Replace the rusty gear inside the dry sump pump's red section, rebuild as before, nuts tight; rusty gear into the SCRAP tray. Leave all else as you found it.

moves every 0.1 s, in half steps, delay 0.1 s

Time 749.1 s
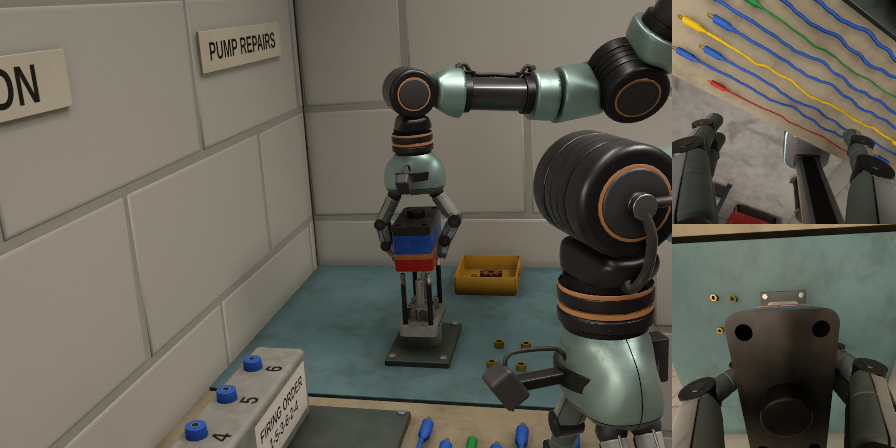C515 R523588543501600500403501526049t500467645i512533646m488533646e602531547 L538587374500600500482500598126t500575645i512426647m488426647e616536388

hold
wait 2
R503486497
R503484497
hold
hold
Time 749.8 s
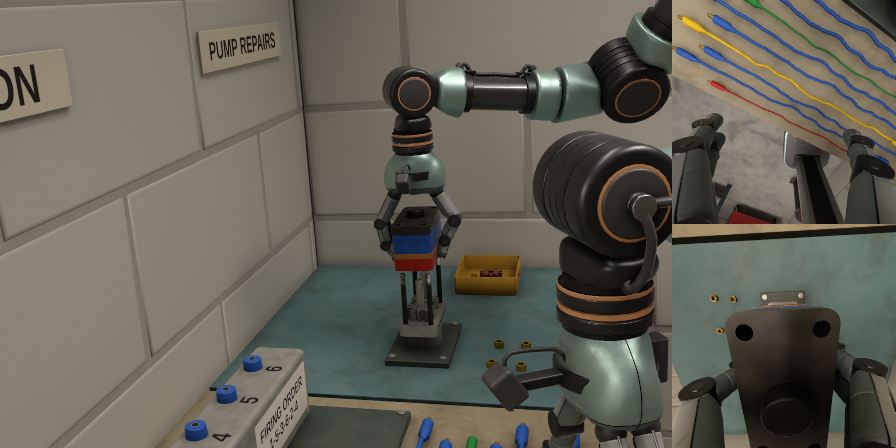C515 R522587542501600500403501526049t500467645i512533646m488533646e602531547 L538587374500600500482500598126t500575645i512426647m488426647e616536388

hold
R506492498
R506498499
R506500499
R506500498
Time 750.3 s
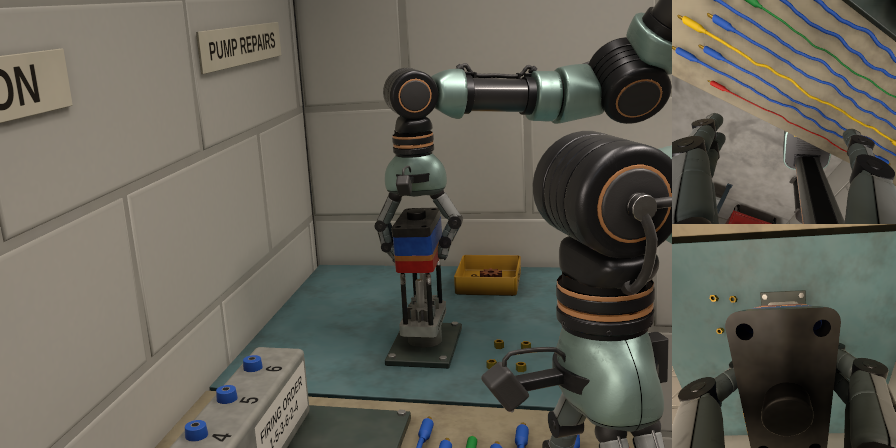C515 R523589543501600500403501526049t500467645i512533646m488533646e603532547 L538587374500600500482500598126t500575645i512426647m488426647e616536388

R505500496
R503498497
R503494497
hold
R504488498
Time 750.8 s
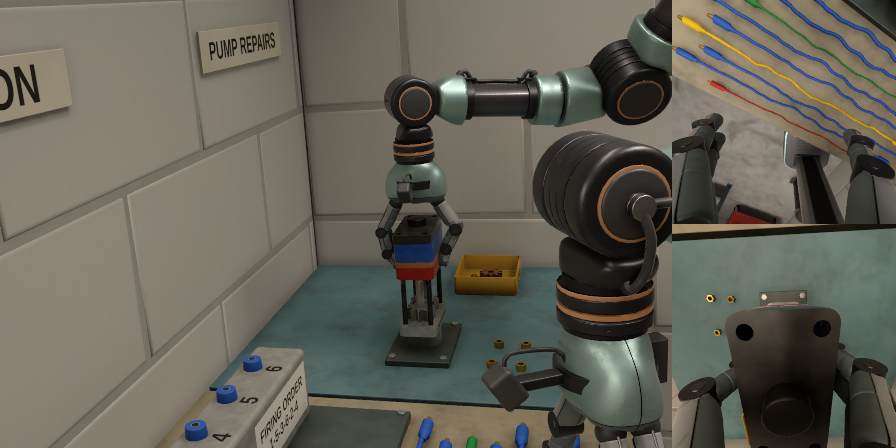C515 R523591542501600500403501526049t500467645i512533646m488533646e603532546 L538587374500600500482500598126t500575645i512426647m488426647e616536388

hold
R504488498
R504498498
R504510498
R505520496
R503522497
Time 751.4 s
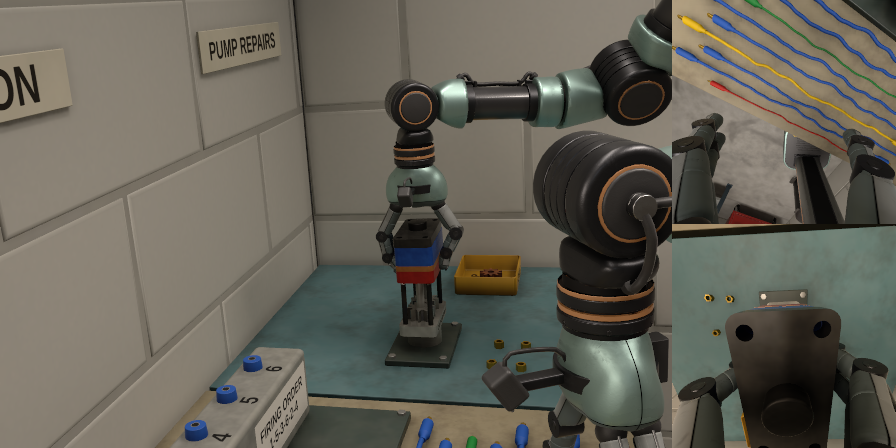C515 R523593543501600500403501526049t500467645i512533646m488533646e603532545 L538587374500600500482500598126t500575645i512426647m488426647e616536388

R503524497
R504524498
R506522498
R504514498
R504504498t500539484i500467489m500466489
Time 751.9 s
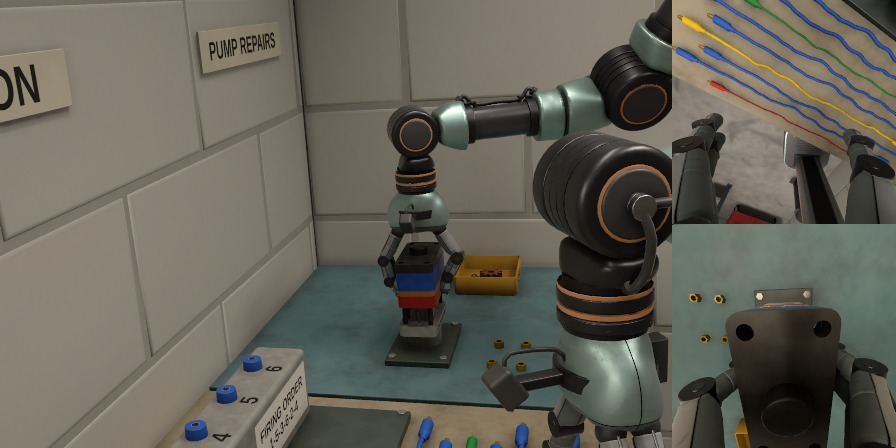C515 R523603542501600500403501526049t500467645i512534646m488533646e602534542 L538587374500600500482500598126t500575645i512426647m488426647e616536388

hold
hold
hold
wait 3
R503492497
R503500497
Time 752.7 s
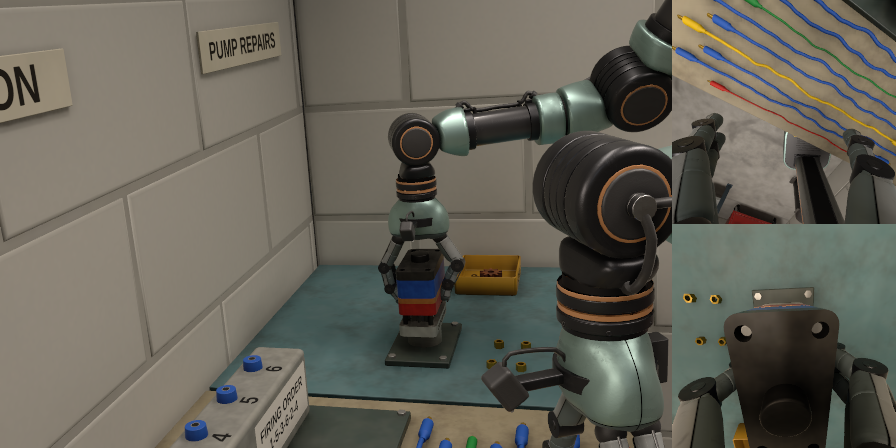C515 R523605543501600500404501526049t500467645i512533646m488533646e602534541 L538587374500600500482500598126t500575645i512426647m488426647e616536388

R503504497
R504506498
R504504498
R503500497
R503496497
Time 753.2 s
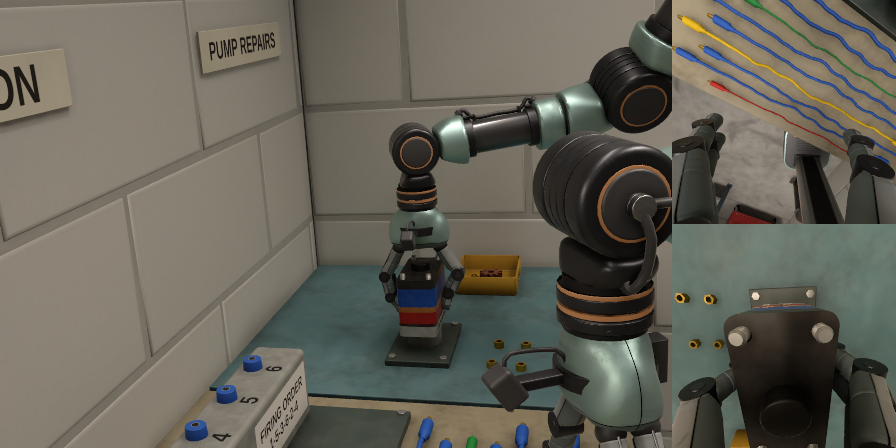C515 R523609543501600500403501526049t500467645i512533646m488533646e601534540 L538587374500600500482500598126t500575645i512426647m488426647e616536388

hold
hold
R504490498
R504498498t500533488i500472492m500471492
Rt500529492i500478496m500477496
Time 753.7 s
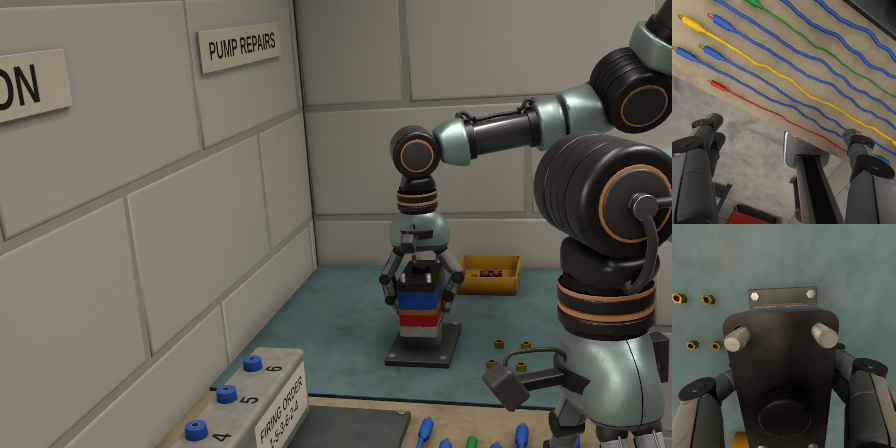C515 R523609542500600500403500526049t500467645i512533646m488533646e601534540 L538587374500600500482500598126t500575645i512426647m488426647e616536388

Rt500504504i500499504m500499504
Rt500478506i500522504m500522504
Rt500461500i500532501m500531501
Ri500535496m500535496
hold
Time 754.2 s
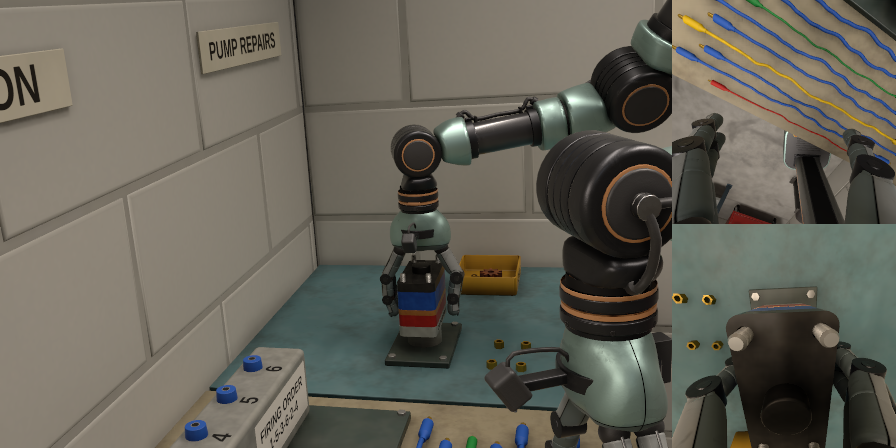C515 R523609542500600500403500526088t500447651i512552651m488551651e601534540 L538587374500600500482500598126t500575645i512426647m488426647e616536388

Rt500491497
Rt500495498i500504499
Rt500496499
R502494499t500503499i500495500m500496500
R502484499t500512500i500488500m500488500
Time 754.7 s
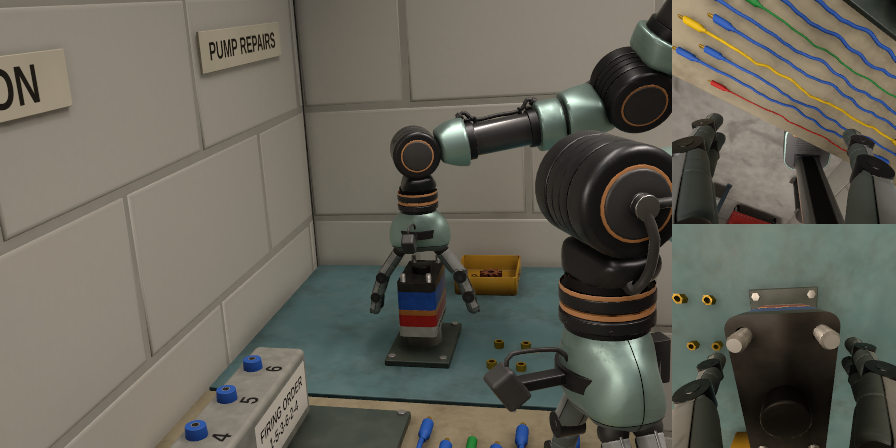C515 R523609542500600500403500526126t500424646i512574647m488573647e601534540 L538587374500600500482500598126t500575645i512426647m488426647e616536388

R502470499i500489500m500488500
R504448498t500510500i500489500m500489500
R504428498t500507500i500489500m500489500
R503422501t500506500i500489500m500489500
R504424498500498500500t500506500i500489500m500489500
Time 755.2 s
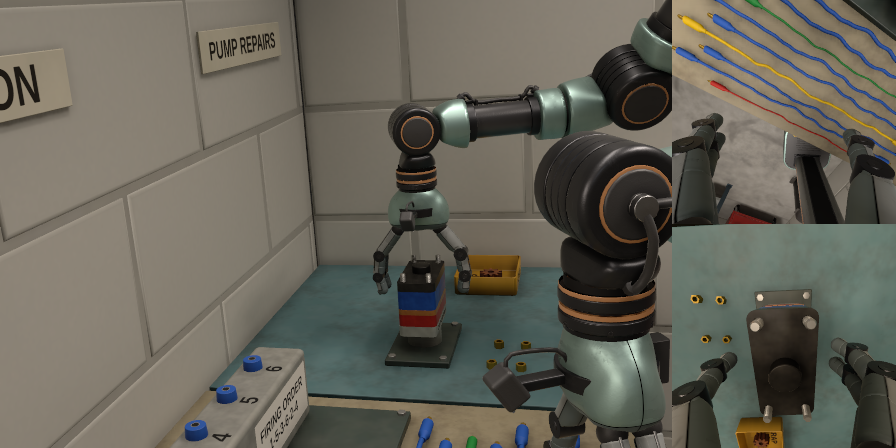C515 R523599542500600500403500526100t500440646i512557647m488557647e603533543 L538587374500600500482500598126t500575645i512426647m488426647e616536388

R509438492498490501500t500507500i500489498m500489497
R519456483500478500500t500507499i500489493m500489492
R534476468500458500500t500508500i500488488m500488487
R548494451500436500500t500509497i500488486m500488487
R561512439499412498500t500509494i500489490m500489491
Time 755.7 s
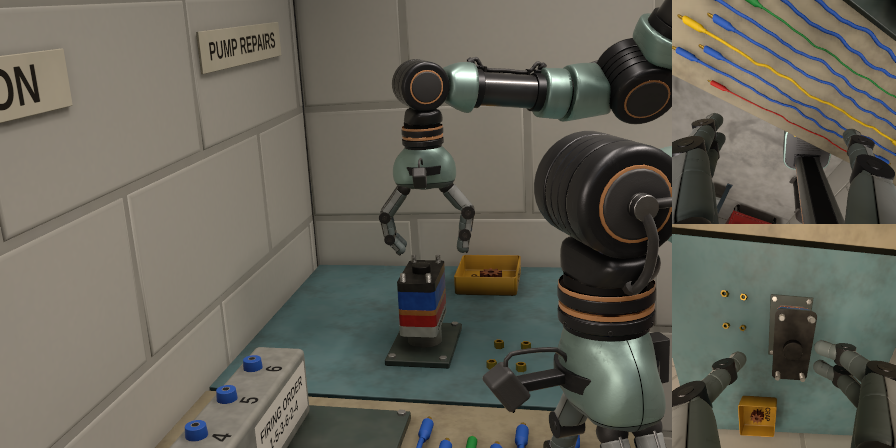C515 R527585539500600500400500509071t500450646i512538640m488537639e606533548 L538587374500600500482500598126t500575645i512426647m488426647e616536388

R565526435499398498500t500509490i500490495m500490496
R558550442500392500500t500511487i500491499m500494499
R546574451500392500500t500511490i500495500m500495500
R535590465500406500500t500509494i500495500m500495500
R525596476500424500500t500507498i500497500
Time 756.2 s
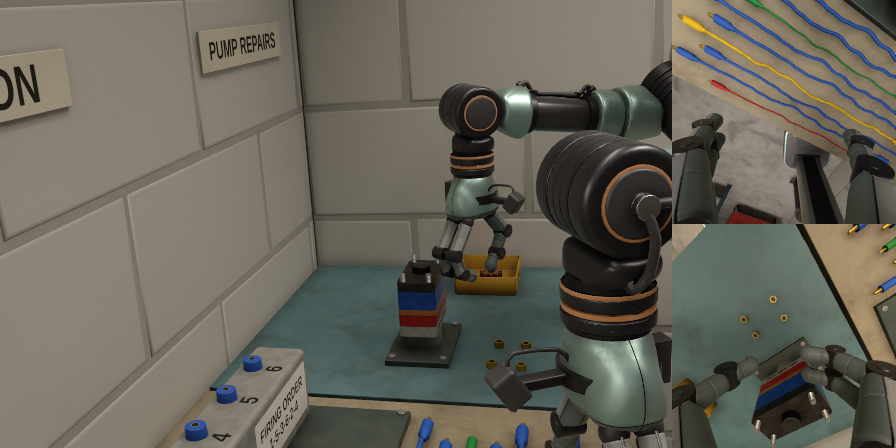C515 R543599522500600500440500420037t500469631i512523631m488523631e622542536 L538587374500600500482500598126t500575645i512426647m488426647e616536388

R516592487500452500500t500505500m500498500
R508580492500476500500t500505500
R503558497t500505499m500499499
R502536499t500507498i500497499m500497499
R503516501t500501500i500499500m500499500
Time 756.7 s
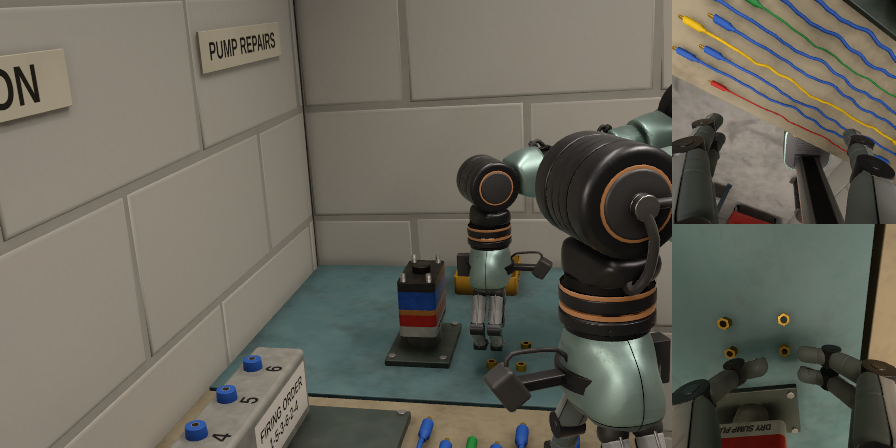C515 R545619519500600500467500406027t500476629i512520631m488520630e622544529 L538587374500600500482500598126t500575645i512426647m488426647e616536388

Rt500500501i500501500m500501501
hold
hold
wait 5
R501500502
hold
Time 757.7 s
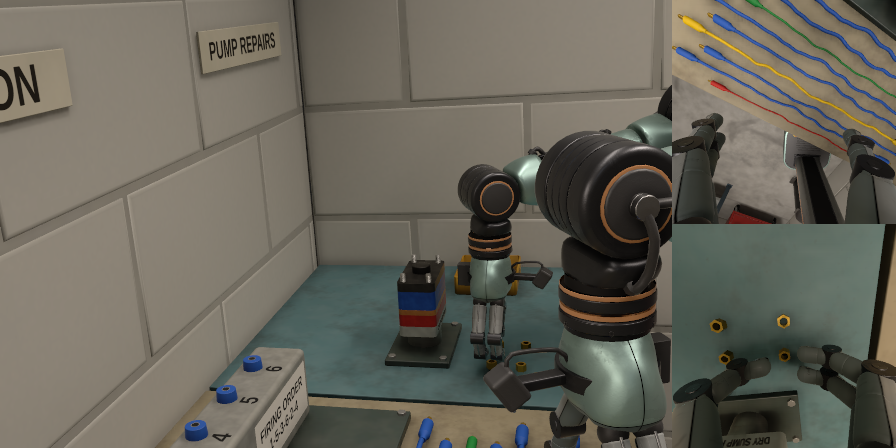C515 R545621520500600500467500406025t500479630i512521630m488520631e622544529 L538587374500600500482500598126t500575645i512426647m488426647e616536388

hold
hold
R500502500500492500500
R498506501500484500500
R498516501500488500500
R500524500500494500500
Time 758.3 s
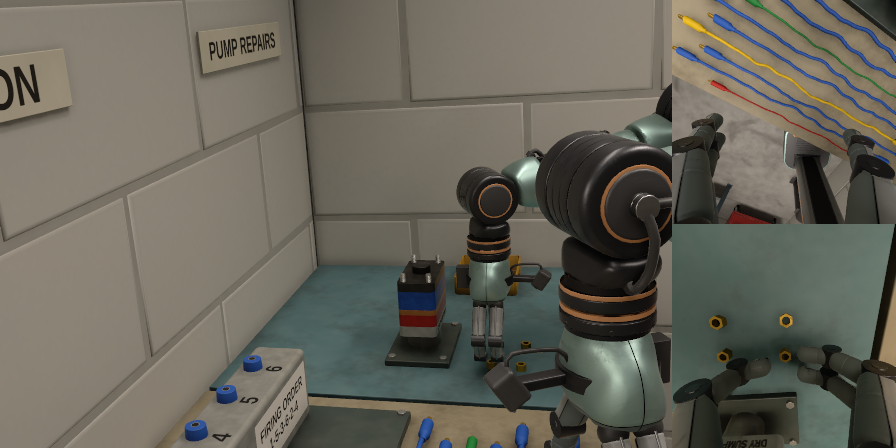C515 R545622520500600500472500404025t500479630i512521630m488520631e621544529 L538587374500600500482500598126t500575645i512426647m488426647e616536388

R503524501
R503516501
R502508499
hold
hold
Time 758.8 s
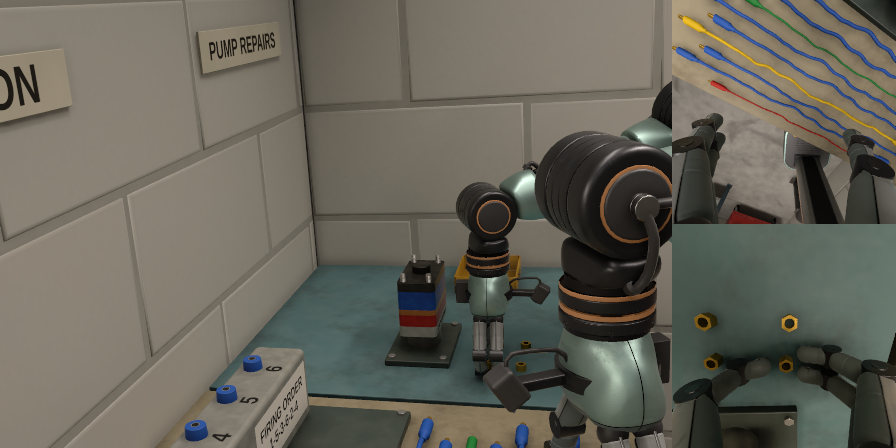C515 R544628520501600500475500403025t500479630i512521630m488520631e619544527 L538587374500600500482500598126t500575645i512426647m488426647e616536388

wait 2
Rt500504500i500496500m500496500
Rt500505500i500495500m500495500
Ri500495500m500495500
Rt500503500i500495500m500495500
Rt500503500i500495500m500495500
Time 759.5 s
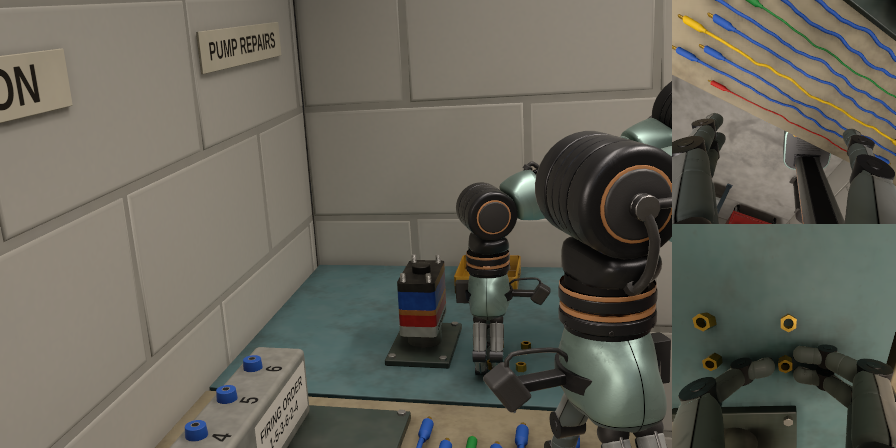C515 R544628520500600500475500403016t500483629i512516630m488516630e619544527 L538587374500600500482500598126t500575645i512426647m488426647e616536388

Rt500503500i500495500m500495500
Rt500503500i500495500m500495500
Rt500504500i500495500m500495500
Rt500504500i500495500m500495500
Rt500499500i500495500m500500501
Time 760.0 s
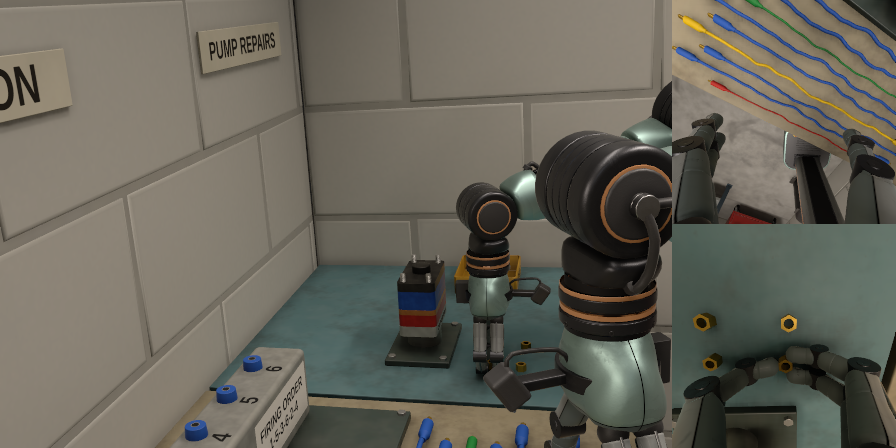C515 R544628520501600500475500403005t500487630i512509631m488509630e619544527 L538587374500600500482500598126t500575645i512426647m488426647e616536388

Rt500500499i500499499m500499499
Rt500503498i500499498m500498498
Rt500504498
Ri500498499m500498499
hold
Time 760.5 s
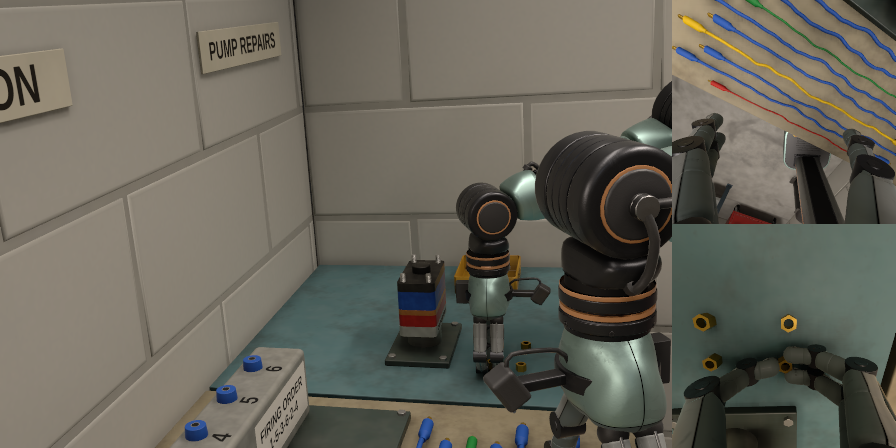C515 R544628520501600500475500403003t500488629i512508630m488508630e619544527 L538587374500600500482500598126t500575645i512426647m488426647e616536388

hold
R502492499m500497499
R502482499
R503470501
R501456502
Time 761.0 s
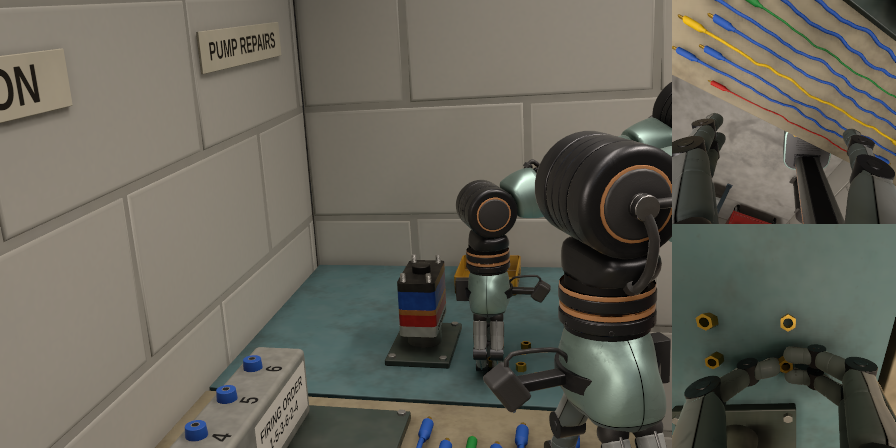C515 R544626520500600500475500403003t500488629i512508630m488508630e620544528 L538587374500600500482500598126t500575645i512426647m488426647e616536388

R497432503501502502500
R490410507500508500500
R475398513500516500500
R458396523500524500500
R448402527500530500500
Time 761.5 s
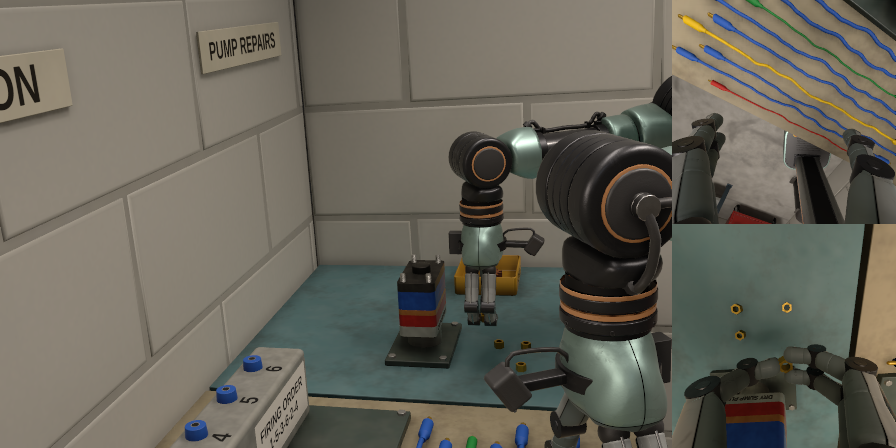C515 R542607522500600500469500405003t500488629i512508630m488507630e620542533 L538587374500600500482500598126t500575645i512426647m488426647e616536388

R448416527499532498500
R447436528500530500500
R450462526500524500500
R467492519500516500500
R482512510500508500500
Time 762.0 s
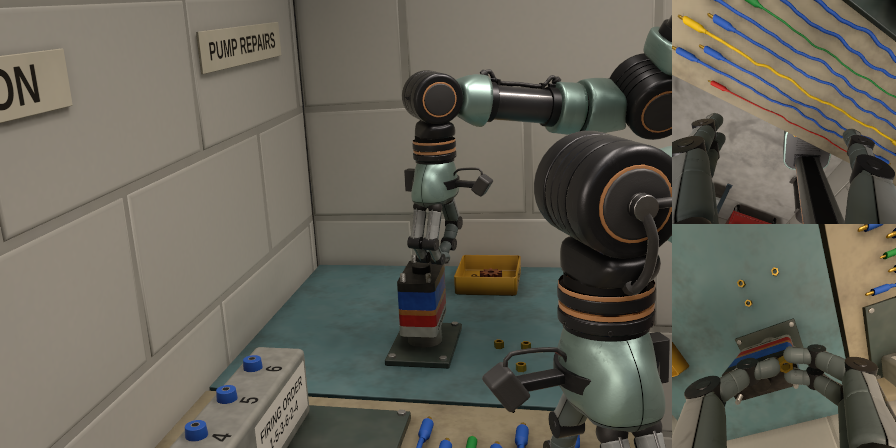C515 R527588529500600500445500416003t500488629i512508630m488507630e606536539 L538587374500600500482500598126t500575645i512426647m488426647e616536388

R495522504
R500522500
R504512498
hold
R502498499
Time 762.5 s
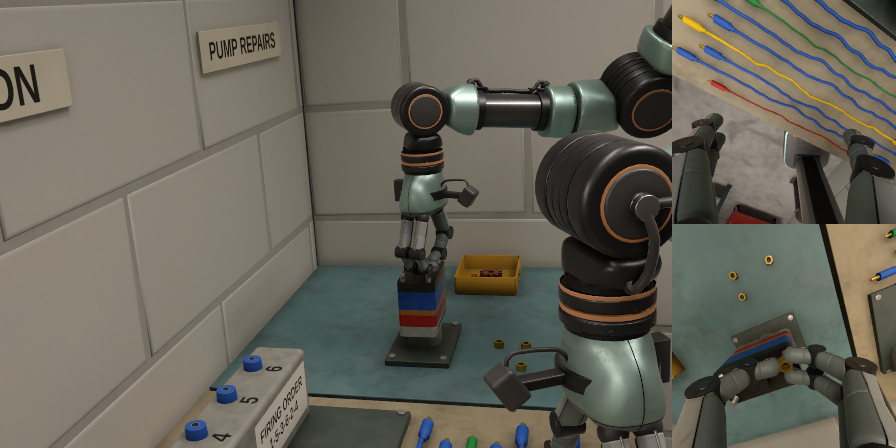C515 R525593530500600500442500418003t500488629i512508630m488507630e604536538 L538587374500600500482500598126t500575645i512426647m488426647e616536388

hold
hold
R502502499
R502506499
R502508499
R502508499
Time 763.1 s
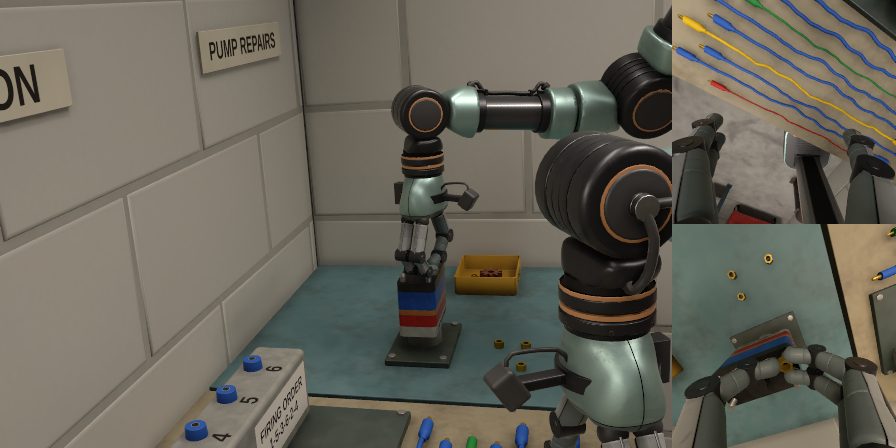C515 R524594530500600500442500418003t500488629i512508630m488507630e604536538 L538587374500600500482500598126t500575645i512426647m488426647e616536388

R502508499
R502506499
hold
R502500499
hold
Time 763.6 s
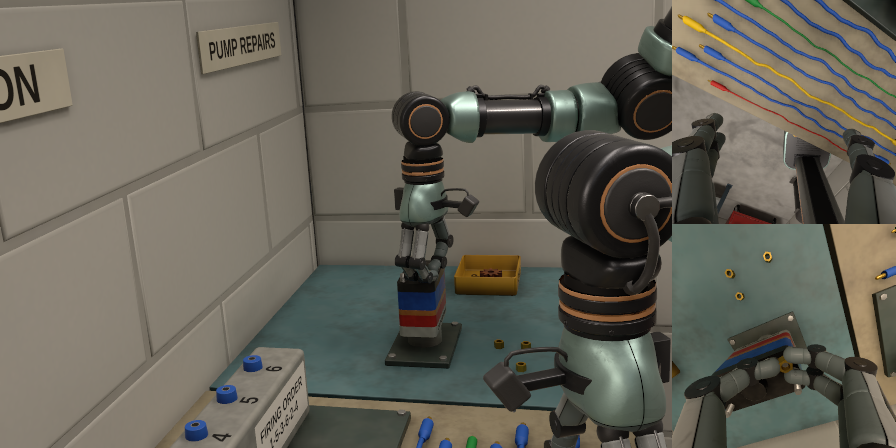C515 R524596530500600500442500418003t500488629i512508630m488507630e604537537 L538587374500600500482500598126t500575645i512426647m488426647e616536388

hold
Rt500501499i500499499m500499499
Rt500501500i500499500m500500501
Rt500498500i500502500m500502500
Rt500497500i500503500m500503500
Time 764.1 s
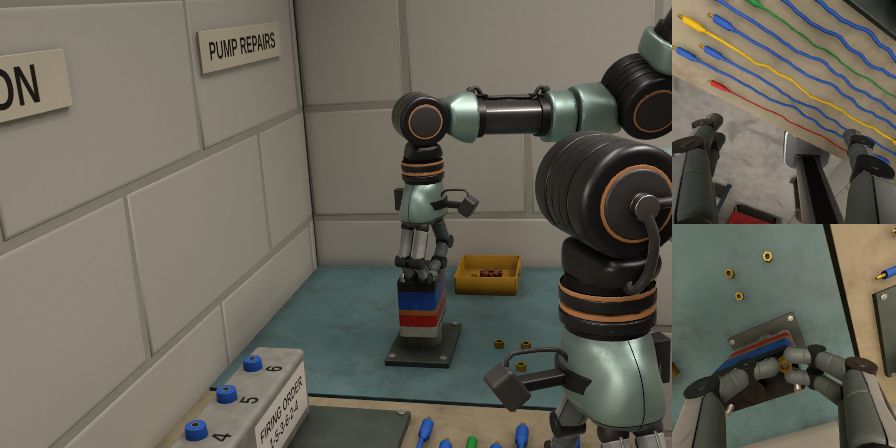C515 R524596530500600500442500418004t500487629i512508630m488508631e604536537 L538587374500600500482500598126t500575645i512426647m488426647e616536388

Rt500496500i500505500m500504500
R502496499t500493500i500510500m500510500
R502486499i500510500m500511500
R504474500m500508500
R504464500
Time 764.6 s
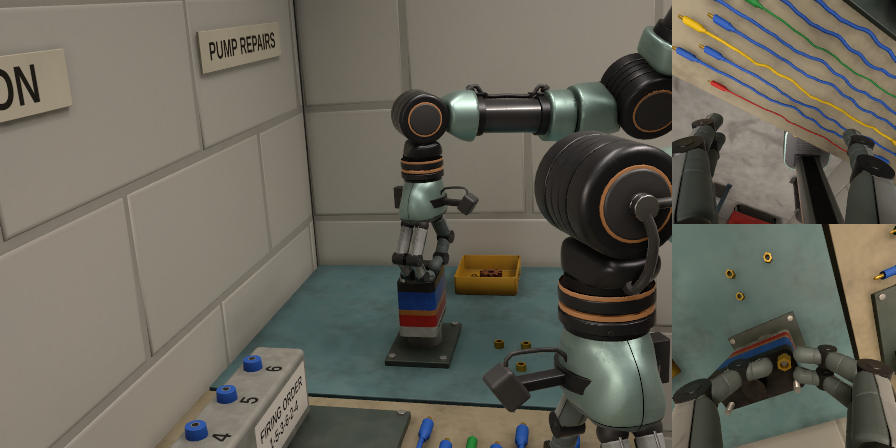C515 R524594530500600500442500418022t500480629i512518630m488518630e604536537 L538587374500600500482500598126t500575645i512426647m488426647e616536388

R509464500
R521476504500496500500
R536492508500490500500
R554512514500486500500
R567532514500482500500
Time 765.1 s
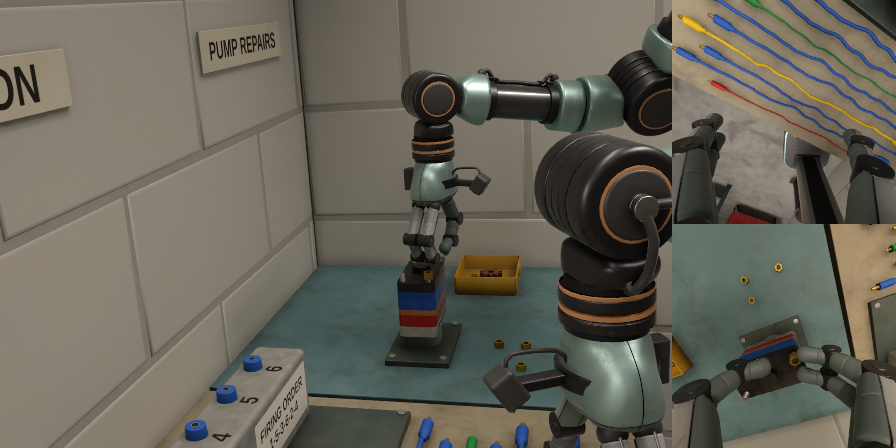C515 R532590532500600500448500415025t500479629i512521630m488520631e611536544 L538587374500600500482500598126t500575645i512426647m488426647e616536388

R573550516500478500500
R573566516498476501500
R561574515500480500500
R553584512500482500500
R535584506500488500500
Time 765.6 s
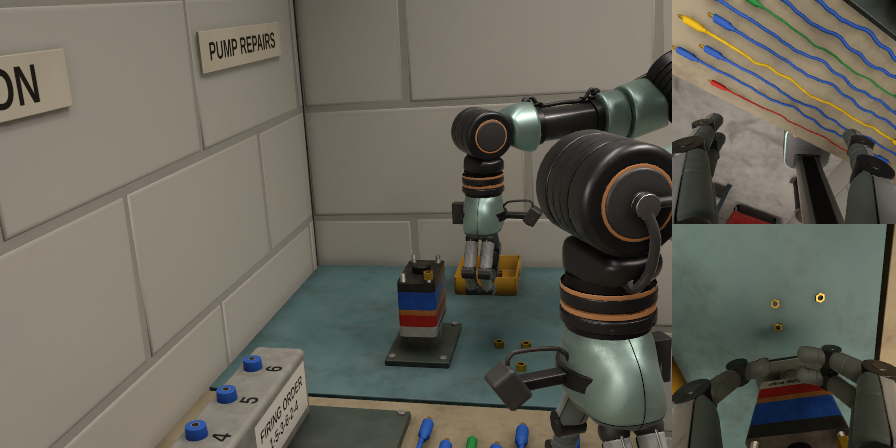C515 R547606536500600500464500407025t500479629i512521630m488520631e624537549 L538587374500600500482500598126t500575645i512426647m488426647e616536388

R519574503
R508554499500498500500
R502530499
R502514499
hold
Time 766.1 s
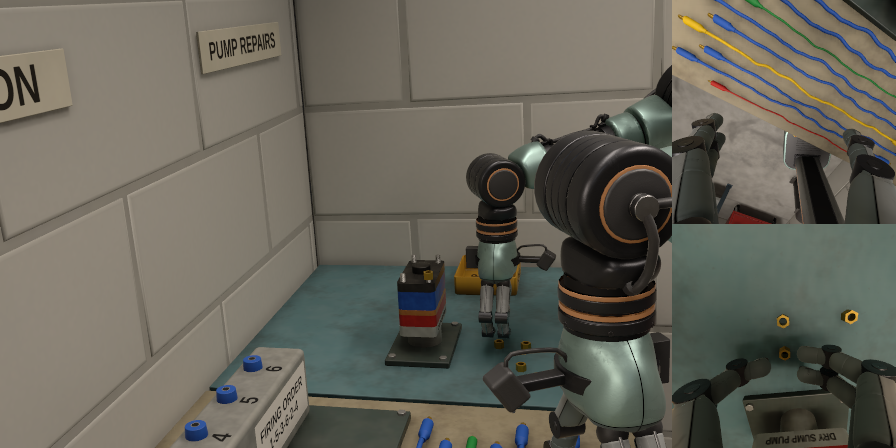C515 R551621537500600500468500405025t500479629i512521630m488520631e627540544 L538587374500600500482500598126t500575645i512426647m488426647e616536388

hold
hold
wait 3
R500504500500504500500
R498512501500506500500
R497518499
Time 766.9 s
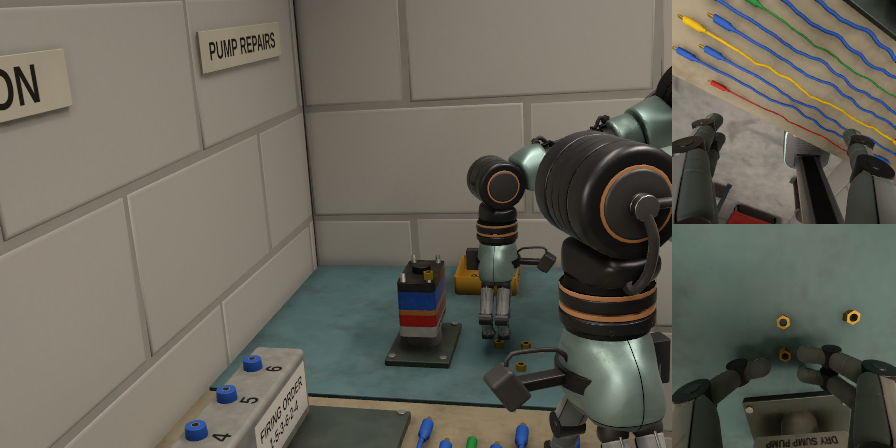C515 R551622537500600500467500406025t500479629i512521630m488520631e627540543 L538587374500600500482500598126t500575645i512426647m488426647e616536388

R499520498
R502518499
R503514501
R502508499
hold
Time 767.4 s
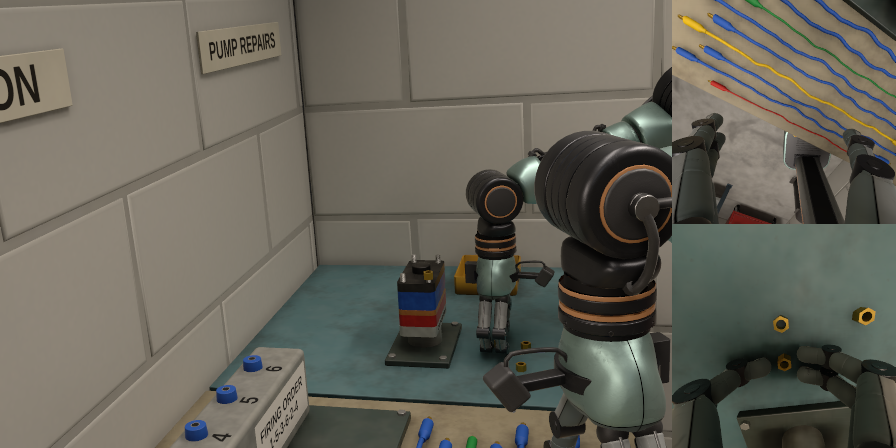C515 R550627537500600500465500406025t500479629i512521630m488520631e625541541 L538587374500600500482500598126t500575645i512426647m488426647e616536388

R502498499
hold
Rt500506500i500496500m500496500
hold
Rt500505500i500495500m500495500
Rt500503500i500495500m500495500
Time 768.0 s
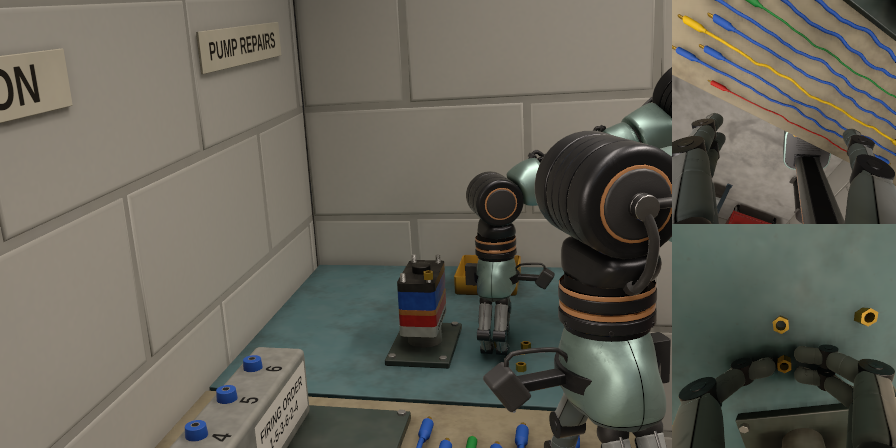C515 R550628537500600500465500406017t500484629i512517630m488517630e625541540 L538587374500600500482500598126t500575645i512426647m488426647e616536388

Ri500495500m500495500
Rt500502500i500495500m500495500
Rt500503500i500495500m500495500
Rt500503500i500495500m500495500
Rt500504500i500495500m500495500
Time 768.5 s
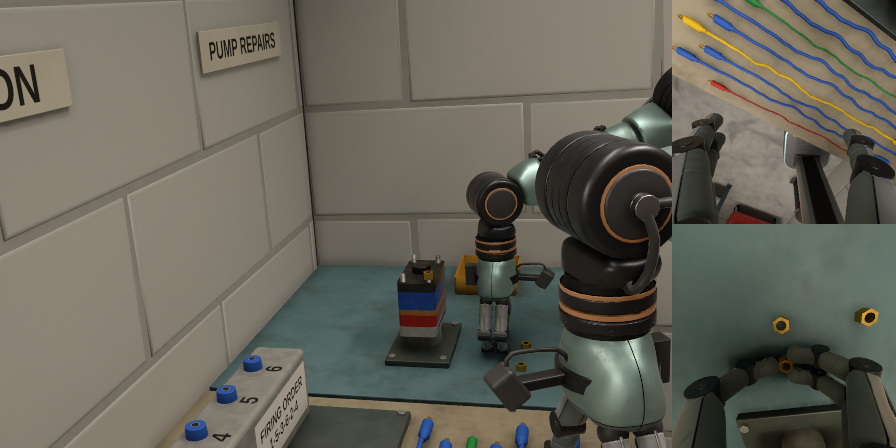C515 R550628537500600500465500406006t500487629i512510630m488510630e625541540 L538587374500600500482500598126t500575645i512426647m488426647e616536388

Rt500499500i500500501m500495500
Rt500500499i500500499m500500499
Rt500503498i500498498m500499498
Rt500503498m500500499
Ri500498500
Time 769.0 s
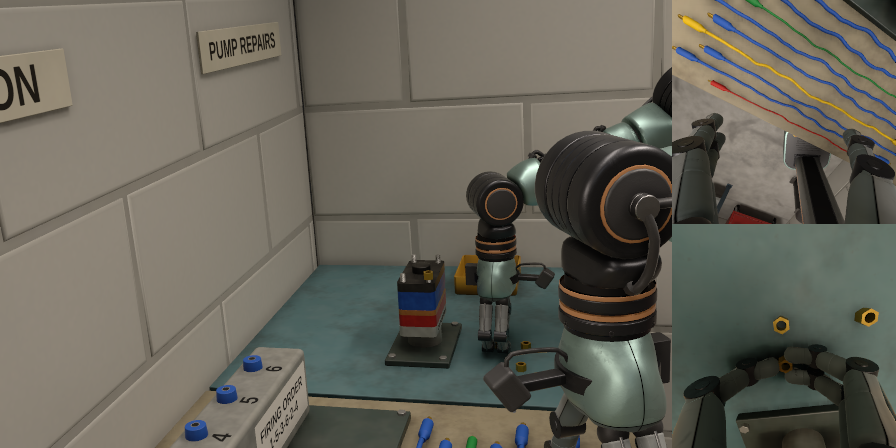C515 R550628537500600500465500406004t500488629i512509630m488508630e625541540 L538587374500600500482500598126t500575645i512426647m488426647e616536388

Rm500499500
Ri500498499m500498499
hold
hold
R502492499t500502499
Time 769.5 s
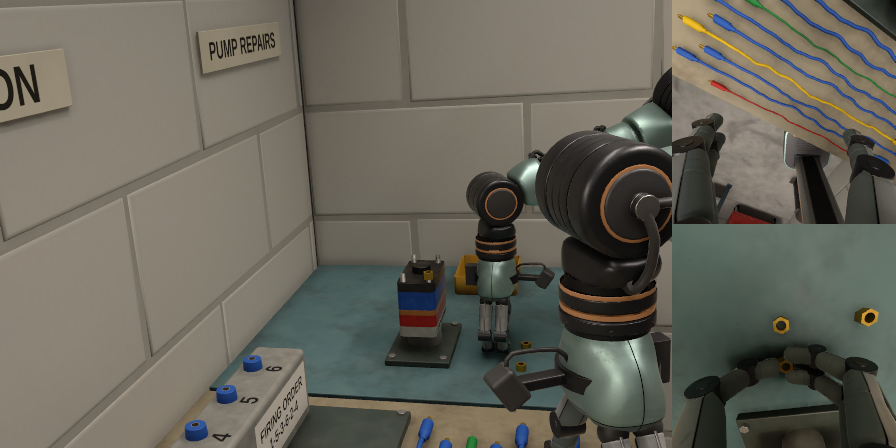C515 R550628537500600500465500406003t500488629i512508630m488508630e625541540 L538587374500600500482500598126t500575645i512426647m488426647e616536388

R502482499
R503470501
R503456501500502500500i500498499
R497432503500506500500
R488412507500510500500
